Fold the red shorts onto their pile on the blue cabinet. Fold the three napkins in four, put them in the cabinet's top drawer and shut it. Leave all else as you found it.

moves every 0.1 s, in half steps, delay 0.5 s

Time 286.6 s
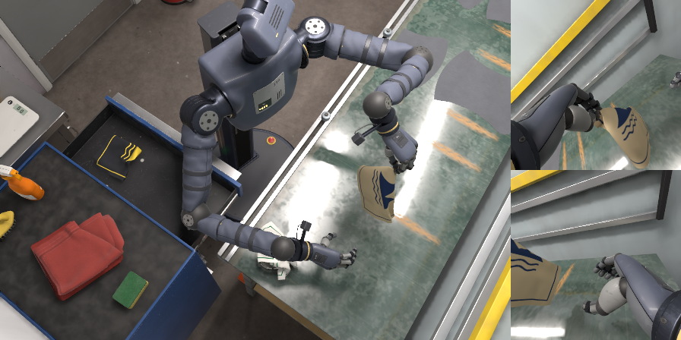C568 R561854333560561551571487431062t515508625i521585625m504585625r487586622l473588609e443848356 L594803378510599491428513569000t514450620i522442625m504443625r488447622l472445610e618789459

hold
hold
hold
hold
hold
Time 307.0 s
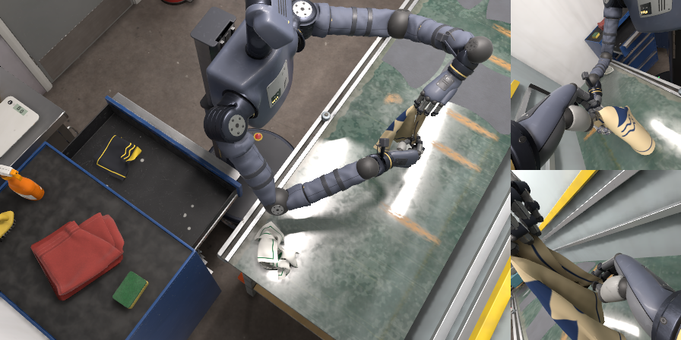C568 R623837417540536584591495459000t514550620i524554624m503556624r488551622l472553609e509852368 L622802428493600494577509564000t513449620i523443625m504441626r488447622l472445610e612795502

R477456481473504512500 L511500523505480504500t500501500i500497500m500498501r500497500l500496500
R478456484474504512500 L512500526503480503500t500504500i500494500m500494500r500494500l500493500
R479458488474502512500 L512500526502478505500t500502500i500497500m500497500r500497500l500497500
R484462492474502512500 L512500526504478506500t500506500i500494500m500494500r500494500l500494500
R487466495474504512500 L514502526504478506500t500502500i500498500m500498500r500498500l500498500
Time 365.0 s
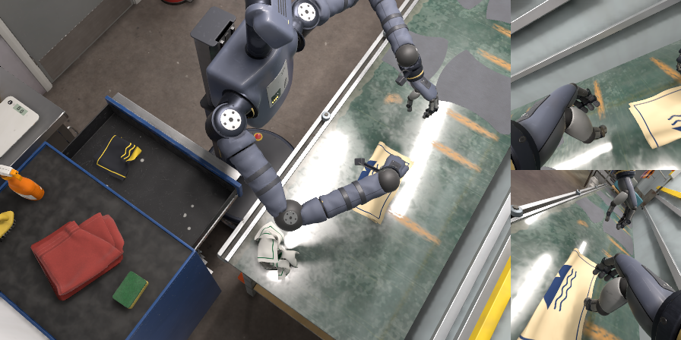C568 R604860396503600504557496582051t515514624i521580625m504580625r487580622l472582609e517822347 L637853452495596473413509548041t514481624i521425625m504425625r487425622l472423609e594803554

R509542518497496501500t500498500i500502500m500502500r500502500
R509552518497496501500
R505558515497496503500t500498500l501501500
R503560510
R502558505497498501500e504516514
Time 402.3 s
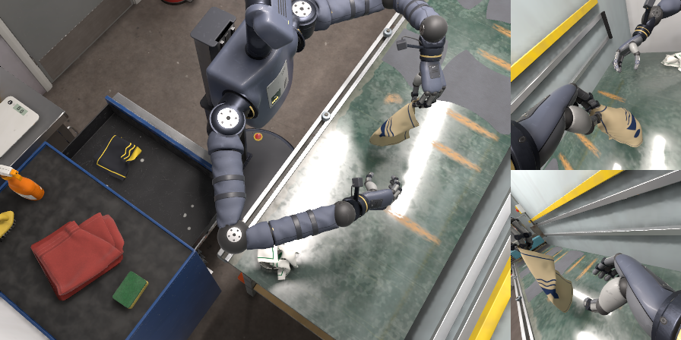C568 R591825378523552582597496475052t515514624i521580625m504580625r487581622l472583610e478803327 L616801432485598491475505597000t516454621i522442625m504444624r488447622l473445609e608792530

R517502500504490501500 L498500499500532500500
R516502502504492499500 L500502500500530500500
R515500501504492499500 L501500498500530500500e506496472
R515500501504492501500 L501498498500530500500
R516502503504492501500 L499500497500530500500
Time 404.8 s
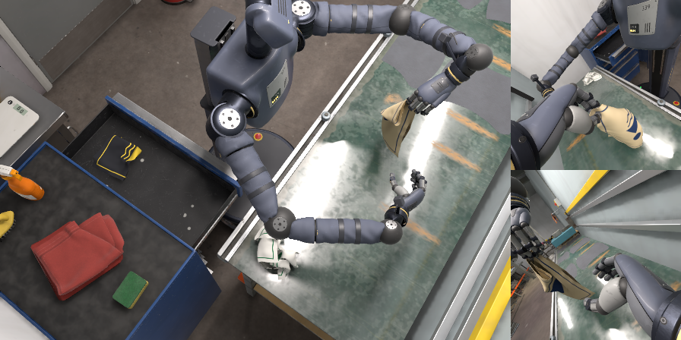C568 R608827380490537592599500511052t515514624i521580625m504580625r487581622l472583610e510814339 L615801431485598511581506559000t516454621i522442625m504444624r488447622l473445609e612788500

hold
hold
hold
hold
hold
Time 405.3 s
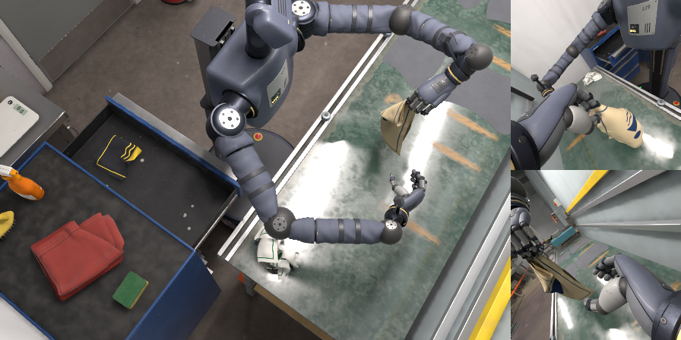C568 R608827380490537592599500511052t515514624i521580625m504580625r487581622l472583610e510814339 L615801431485598511581506559000t516454621i522442625m504444624r488447622l473445609e612788500

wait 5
R499494508500498500500 L498500499
R498486516502494501500t500502500i500499500m500499500r500499500l501499500 L497500501500502500500
R496480528504490501500t500501500 L495500502499504502500
R496476537504488501500l500498500 L495500502499506502500
R495472545504486499500m500499500r500499500 L493502502499506502500e499494502
R493472549506486500500t500501500r500498500e519490507 L491502501499506502500e500490506
R495478551508486503500t500506500i500497500m500498500 L490500503499506502500
R495484551506484502500t500502500i500498500r500498500l500498500 L490500503497506501500
R494496553506484502500t500506500i500496500m500498500 L490502503499506502500
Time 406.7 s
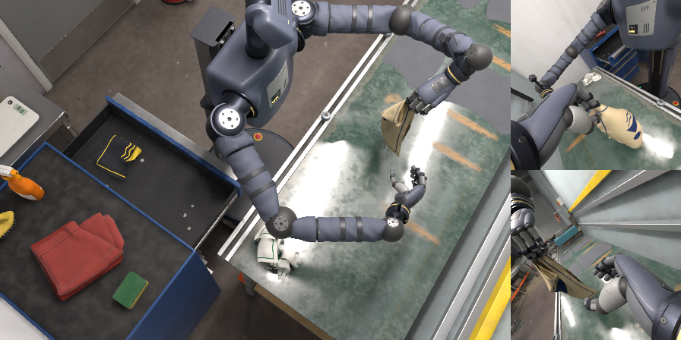C568 R607824383486536592599501514050t515514624i521579625m504580625r487580622l473583610e511813340 L615801431485598511582506558000t516454621i522442625m504444624r488447622l473445609e612789500

R496496554506484502500t499500500i500498500m500498500r500498500e527522526 L490500503499508502500
R498500554506484502500t500506499i500497500l500499500e528522529 L490502503499508502500
R498502552506484502500t500499500i500499500m500498500r500498500l500498500 L490502503499508502500
R497500550504486501500t501504500i500498500r500498500 L489500502499508502500
R498502548504486501500t500498500i499500500m501500500l500498500 L489500502499508502500
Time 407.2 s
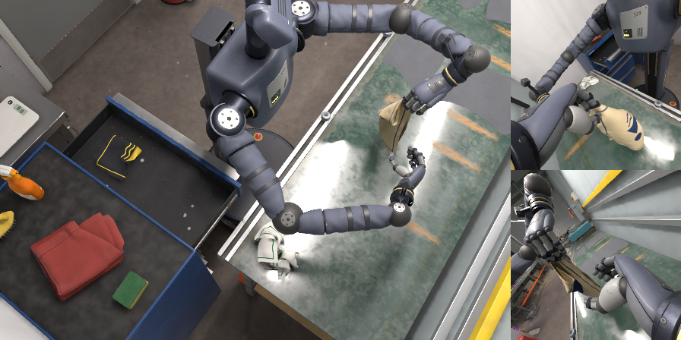C568 R606818396473531591596501528045t515518624i521577625m504578625r487578622l472581610e516812342 L612801432484598511585508553000t516454621i522442625m504444624r488447622l473445609e612788500

R497502537504490501500t500499500m500499500 L491500501
R500502525502492501500 L495500502499504502500
R500500513 L497500501
Ri501500500 L498500499500500500500
hold
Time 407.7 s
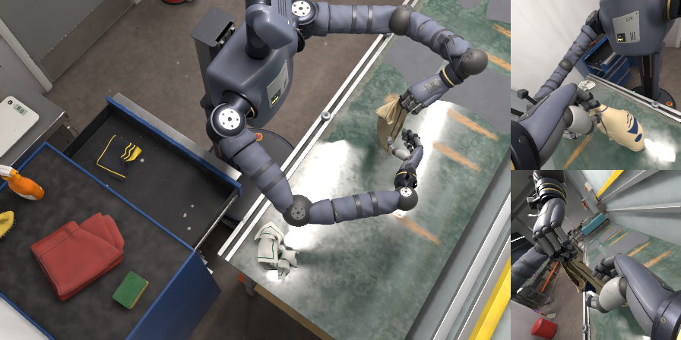C568 R604818409461526588591501541039t515521624i521575625m504576625r487576622l472578610e524816349 L610802432483598511588509547000t516454621i522442625m504444624r488447622l473445609e612789500

R498500499
hold
hold
hold
hold
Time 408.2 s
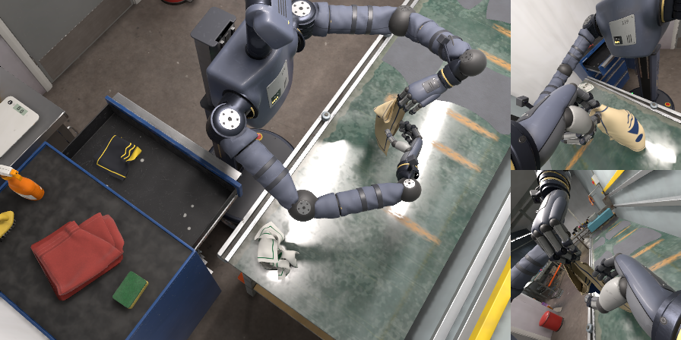C568 R604818417454524585588501547040t515520624i520574625m504574625r487575622l472577610e527817353 L609802433483598511589511543000t516454621i522442625m504444624r488447622l473445609e612789500

hold
hold
hold
hold
hold
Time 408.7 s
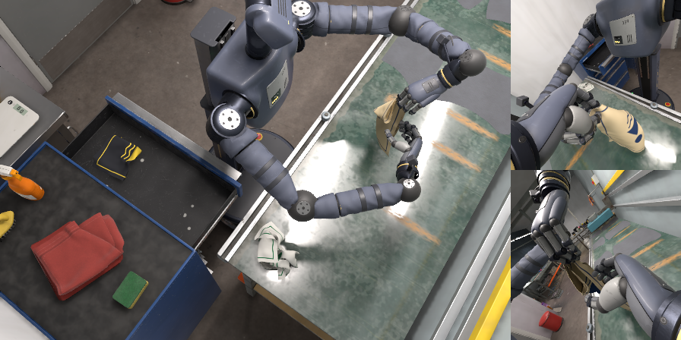C568 R604818417454525585588500547040t515520624i521574625m504574625r487575622l472577610e527817353 L609802433483598511589511544000t516454621i522442625m504444624r488447622l473445609e612789500

hold
hold
hold
hold
Rt500499500
R498500506
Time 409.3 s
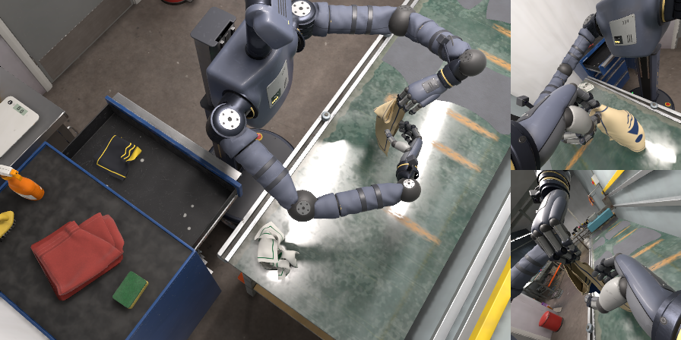C568 R604818417454525585588501547040t515520624i521574625m504574625r487575622l472577610e527817353 L609802433483598511589511544000t516454621i522442625m504444624r488447622l473445609e612789500

R496502511t500498500i500502500m500501500r500501500l500502500
R492504516
R491504520t500498500m500502500r500502500
R489506524
R486506527
R486508529
R486508527t500501500r500497500l501497500e493504495
R488506521t501506500i500497500m500498500r500494500l501494500
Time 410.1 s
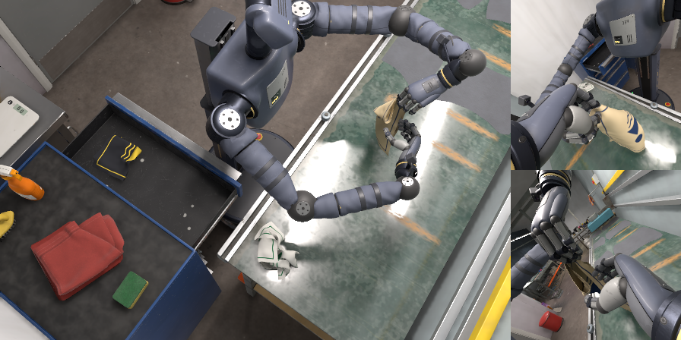C568 R603818419454524585588500547042t515518624i521576625m504575625r487576622l472578610e526817353 L609802433483598511589511544000t516454621i522442625m504444624r488447622l473445609e612789500

R490504516t500502500i500498500r500498500l500498500
R492504512t500506500i500497500r500496500l500496500
R495502507t500499500i499500500r500502500l500502500
hold
Ri500501500
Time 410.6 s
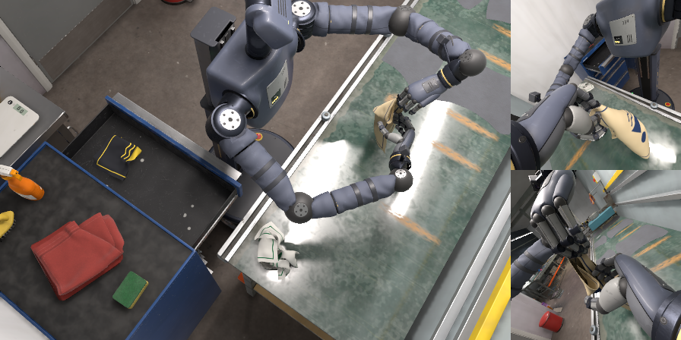C568 R600820426454525585588501547044t515517624i521576625m504576625r487577622l472578610e525820352 L609802433483598511589511544000t516454621i522442625m504444624r488447622l473445609e612789500

Rt500502500i500497500m500497500r500498500l500498500
Rt500506500i500497500m500499500r500495500l500495500
Rt500502500m500497500r500497500l500499500
Rt500507499i500497500r500495500l500495500
Rt500502500m500497500r500498500l500498500
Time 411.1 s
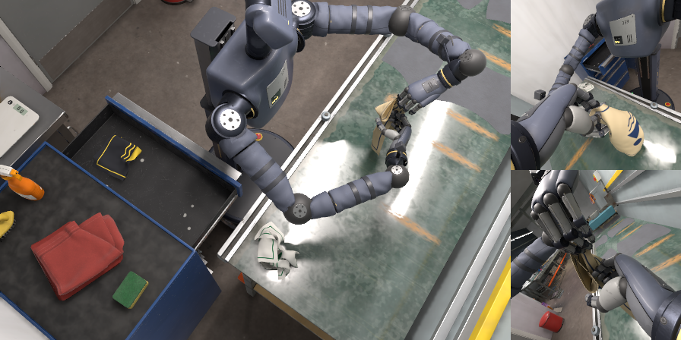C568 R598821429454525585588500547037t515522624i521574625m504574625r487573622l473574610e524820352 L609802433483598511589511544000t516454621i522442625m504444624r488447622l473445609e612789500

Rt500503500m500499500r500496500l500496500
Rt501509498i500495499m500497499r500497500l500497500
Rt500501500i500499500m500499500r500497500
Rt500507498i500496499m500497499r500497500l500497499
Rt499496501i500501500m500501500
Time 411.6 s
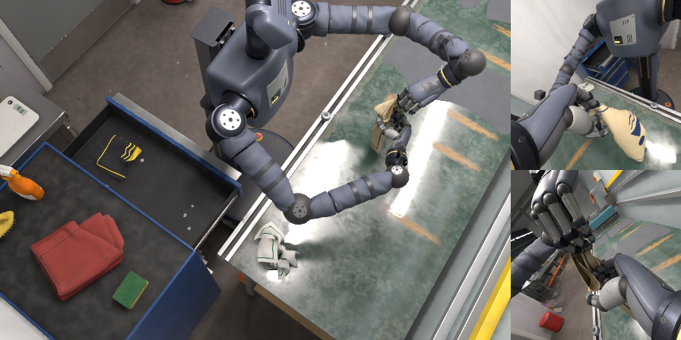C568 R598821429454525585588501547032t515524624i521571625m504572625r487570622l473573610e524820352 L609802433483598511589511544000t516454621i522442625m504444624r488447622l473445609e612789500

Rt500505499i500497500m500498500
Rt501512497i500494499m500497500
Rt502518495i500491498m500495499l500499500
Rt501515495i500491498m500495499r500498500l500498500
Rt501509497i500494498m500495499r500497500l500497500
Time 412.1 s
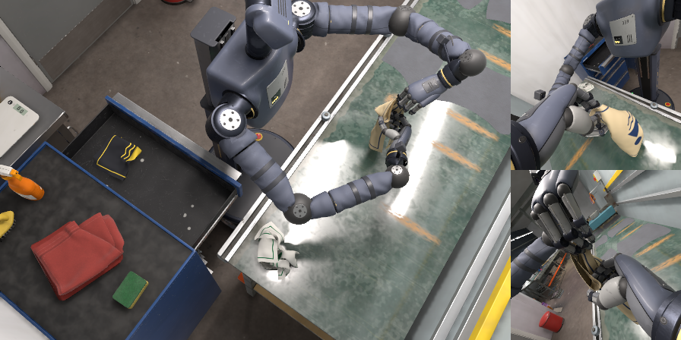C568 R598821429454525585588500547022t516531623i521567625m504569625r487566622l472568610e524820352 L609802433483598511589511544000t516454621i522442625m504444624r488447622l473445609e612789500

Ri500494499r500496500l500497500
Rt500507498m501495499l500497500
Ri500494498r500498500
Rt501508497i499493498m500497499r500498500l500498500
Rt501508497i499492498m500497500r500498500l500498500
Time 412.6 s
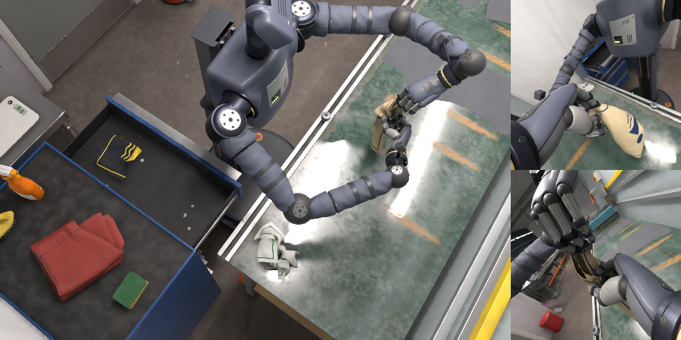C568 R598821429454525585588500547003t517544620i521559623m504565624r487564622l472565609e524820352 L609802433483598511589511544000t516454621i522442625m504444624r488447622l473445609e612789500

hold
Rm500497499r500498500l500498500
Rt501510496i500491497m500497499r500498500
Rm500497499l500498500
hold
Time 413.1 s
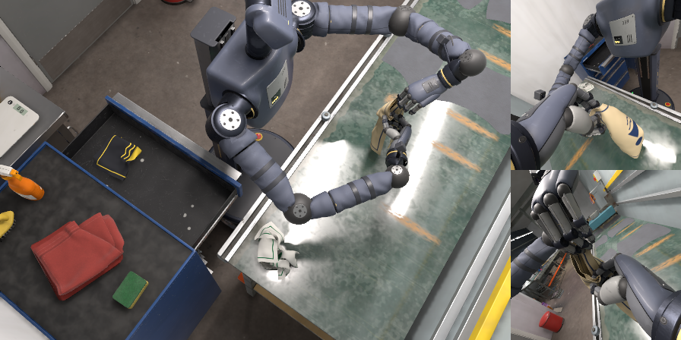C568 R598821429454525585588500547000t516545620i521559624m504561624r487559622l472561609e524820352 L609802433483598511589511544000t516454621i522442625m504444624r488447622l473445609e612789500

Ri500490497m500497499
Rr500499500
Rt501511496m500496499
hold
Rr500499500l500499500
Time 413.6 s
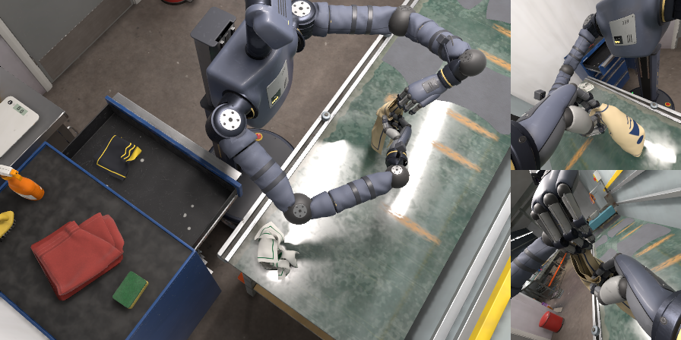C568 R598821429454525585588500547000t516545621i521559625m504559624r487556622l472559609e524820352 L609802433483598511589511544000t516454621i522442625m504444624r488447622l473445609e612789500

Rt501512495i499489496
Rm500496498r500499500
hold
hold
hold
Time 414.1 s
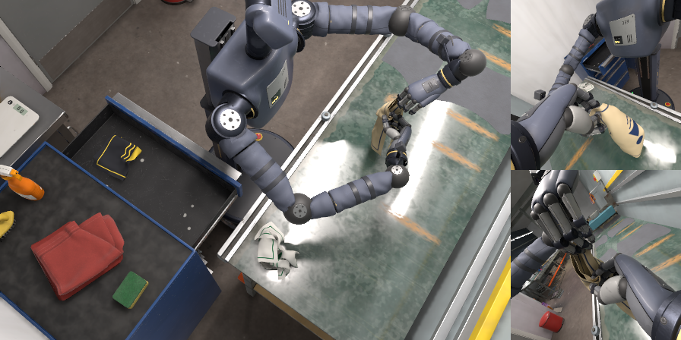C568 R598821429454525585588500547000t517545621i522559625m504559624r487555622l472558609e524820352 L609802433483598511589511544000t516454621i522442625m504444624r488447622l473445609e612789500

hold
hold
R501498498500502500500 L500500500500496500500
R500498494498504499500 L503502499500490500500
R501498490497508497500 L503502497500482500500
